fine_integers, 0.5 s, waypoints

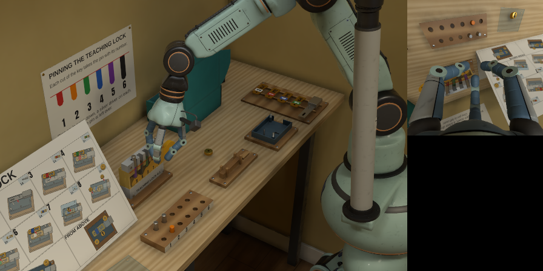R 368 407 196, 3 30 -95, 60 76 26, 25, tips 0 -21 147, 17 10 146, -17 10 146. Base. Camera -421 1337 1101, 47 -67 -57, -82 -58 0
36758,40683,19608,-9628,-28843,-4648,2450,0,-2062,14666,1734,1014,14636,-1738,999,14618,0,0,0

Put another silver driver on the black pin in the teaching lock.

34942,42586,17517,-1438,-31379,-765,2492,0,-2086,14676,1761,1042,14649,-1765,1027,14632,1,-17,0
